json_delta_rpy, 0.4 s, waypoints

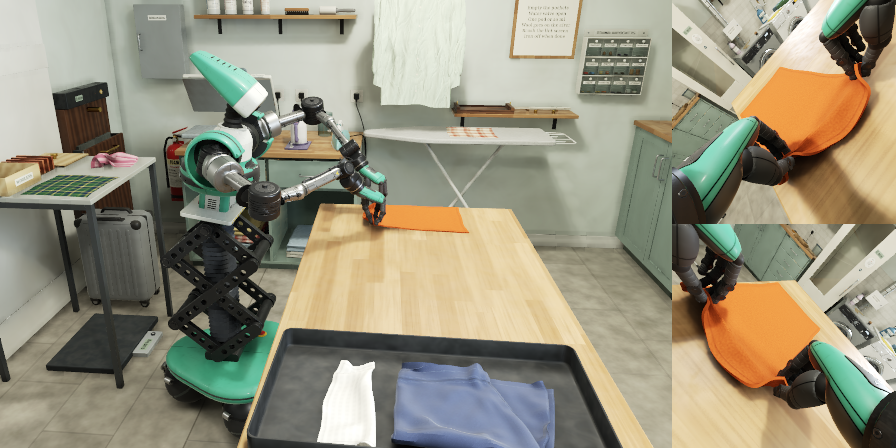R 574 -99 181, 6 2 -100, 94 33 6, 0, tips 15 37 125, 22 50 126, 2 50 127, -13 47 122, -28 49 109. L 567 90 182, 6 -1 -100, -95 31 -6, 0, tips 19 -42 123, 19 -59 126, 4 -53 124, -13 -49 121, -28 -51 109. Base. Camera 672 -1921 879, -12 92 -37, 99 13 0

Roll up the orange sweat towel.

{"right": {"position": {"x": -50.4, "y": -6.9, "z": -0.5}, "rotation": {"roll": -0.1, "pitch": 0.0, "yaw": 1.2}, "thumb": {"thumb_x": 4.2, "thumb_y": 36.4, "thumb_z": -17.5}, "index": {"index_x": -2.5, "index_y": -18.2, "index_z": -8.5}, "middle": {"middle_x": 3.7, "middle_y": -12.1, "middle_z": -6.9}, "ring": {"ring_x": 0.0, "ring_y": -0.1, "ring_z": 0.0}, "little": {"little_x": 0.1, "little_y": 0.0, "little_z": 0.0}}, "left": {"position": {"x": -51.7, "y": -0.4, "z": -0.9}, "rotation": {"roll": 0.2, "pitch": 0.8, "yaw": 0.3}, "thumb": {"thumb_x": 0.3, "thumb_y": -26.4, "thumb_z": -13.9}, "index": {"index_x": 1.4, "index_y": 21.5, "index_z": -8.8}, "middle": {"middle_x": -0.4, "middle_y": 6.9, "middle_z": -3.8}, "ring": {"ring_x": 0.1, "ring_y": -0.6, "ring_z": -0.1}, "little": {"little_x": 0.1, "little_y": 0.0, "little_z": 0.0}}, "base": {"forward": 0.0, "left": 0.2, "turn_left": 0.0}}
